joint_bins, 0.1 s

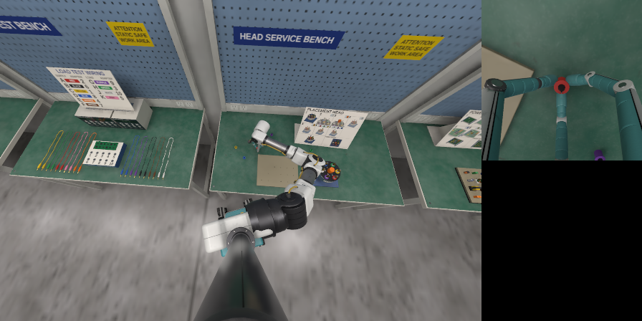R joints 38 48 -57 101 56 -87 67, 523 -293 28, 0 0 -100, 92 -38 0, 13, tips 0 -13 199, 11 7 199, -11 6 199. Torso joints 480. Base. Camera 32 -24 1179, 35 -9 -93, -26 -96 0

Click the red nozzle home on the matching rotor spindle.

124 139 132 138 133 129 128 0 128 128 128 128 128 128 128 128 128 128 128 128 128
